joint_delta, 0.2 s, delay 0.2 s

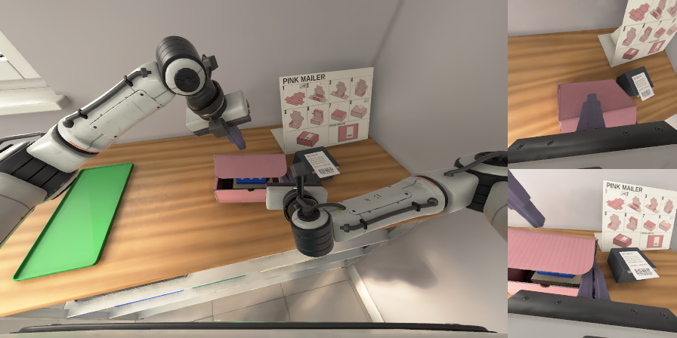R joints 75 31 -106 132 5 -98 105, 485 -92 960, 88 1 -48, 0 -100 -2, 2. L joints 74 26 -60 104 65 -92 73, 529 35 1040, 37 -28 -88, 1 -95 31, 0. Torso joints 389. Base. Head 0 48. Camera 149 0 1356, 67 0 -74, 0 -100 0

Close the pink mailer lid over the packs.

R498497497498492495502498 L489485470493474529515500 B500500500 E500500
